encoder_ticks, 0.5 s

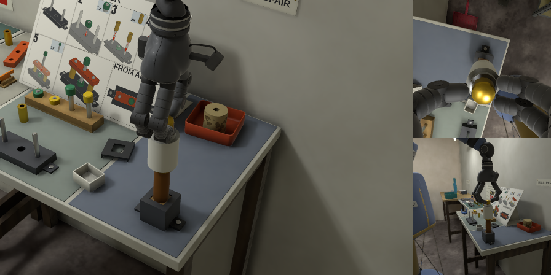R joints 150 16 -139 108 -48 46 -52, 706 -91 225, 0 0 -100, -70 -71 0, 33, tips 0 -29 159, 15 27 160, -15 27 160. Torso joints 463. Base. Camera 416 -749 756, 39 69 -61, 90 -43 9
3756,2232,466,3275,1499,2571,1458,33,0,-29,159,15,27,160,-15,27,160,463,0,0,2048

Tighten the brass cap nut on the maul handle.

3802,2183,380,3285,1628,2597,849,33,0,-28,159,15,27,160,-15,26,160,463,0,0,2048
